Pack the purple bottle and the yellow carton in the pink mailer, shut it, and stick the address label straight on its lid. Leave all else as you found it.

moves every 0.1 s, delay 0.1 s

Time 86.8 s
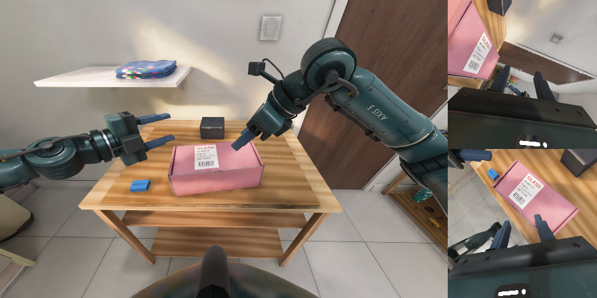C539 R509555328449582527547500588050e600550300 L463551339570511570498402517050e367532254 E497539

hold
hold
hold
hold
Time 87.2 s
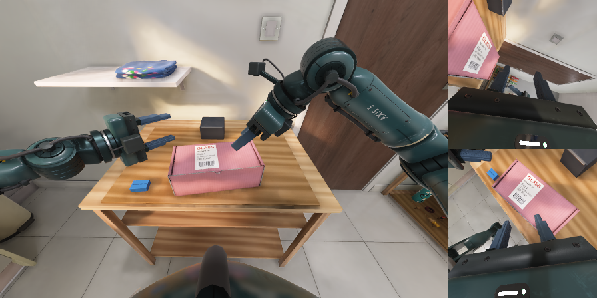C539 R509555329449582527547500588050e600550300 L464551339570511570498402517050e367532254 E497539

hold
hold
hold
hold
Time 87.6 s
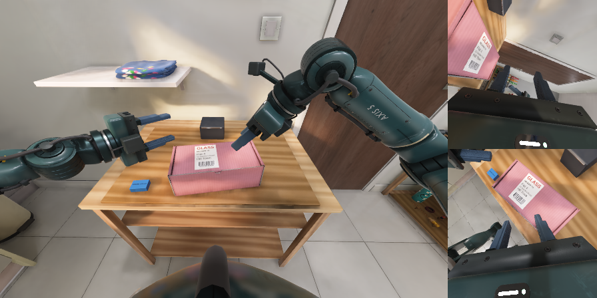C539 R509555329449582527547500588050e600550300 L464551339570511570498402517050e367532254 E497539

done
